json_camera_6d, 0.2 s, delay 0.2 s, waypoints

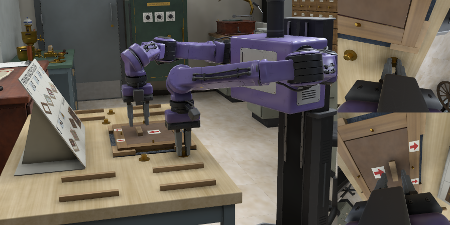R -98 30 1505, 4 97 26, -98 8 -17, 40. L 43 112 1349, 4 97 25, 98 -8 17, 14. Camera 463, -4 -97 -25
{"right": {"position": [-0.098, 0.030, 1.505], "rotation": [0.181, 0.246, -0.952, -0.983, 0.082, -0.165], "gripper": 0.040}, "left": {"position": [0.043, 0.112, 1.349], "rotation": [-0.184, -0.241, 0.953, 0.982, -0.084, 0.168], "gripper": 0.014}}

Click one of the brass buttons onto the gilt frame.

{"right": {"position": [-0.103, 0.027, 1.515], "rotation": [0.182, 0.238, -0.954, -0.982, 0.094, -0.164], "gripper": 0.040}, "left": {"position": [0.043, 0.106, 1.347], "rotation": [-0.185, -0.240, 0.953, 0.982, -0.083, 0.169], "gripper": 0.000}}
